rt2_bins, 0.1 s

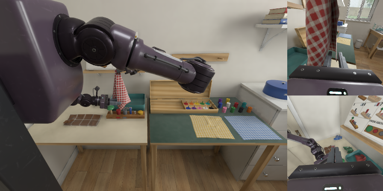R 503 -170 1228, 36 87 -34, 92 -38 0, 2. L 467 -154 1020, 24 -95 -21, -97 -24 0, 20. Base. Camera -288 -349 1482, 88 3 -48, 3 -100 -2

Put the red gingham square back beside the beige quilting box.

0 128 128 128 128 128 128 252 128 128 128 128 128 128 254 128 128 128
